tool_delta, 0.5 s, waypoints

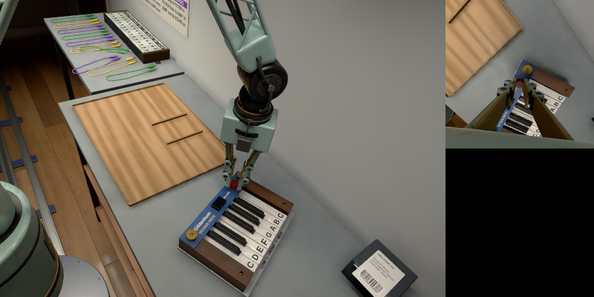R 119 639 550, 0 100 0, 97 0 -22, 19. Base. Camera 732, 9 69 72, 99 -13 0

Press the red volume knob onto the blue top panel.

R501500499499500500515 B500500500
